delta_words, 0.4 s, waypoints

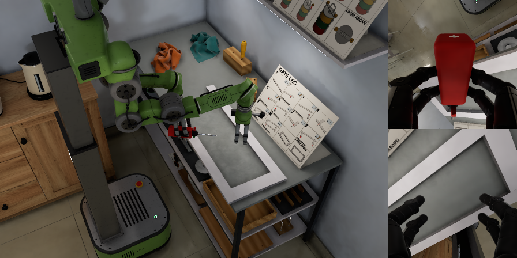R 200 1299 1194, 0 100 0, -13 0 -99, 90, tips 18 -53 147, 18 53 147, -18 53 147, -18 -53 146. L -54 1320 1215, 19 91 -36, 14 34 93, 34, tips 19 26 145, 18 -25 144, -18 -24 143, -18 27 145. Base. Camera 1463, -1 73 68, 100 1 0

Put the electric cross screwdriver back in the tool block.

R right 0 tipaway 0 close 1t500500500i500500500m500500500r500500500 L up 1 close 15t499454471i500557456m500556457r500440453 B547466390
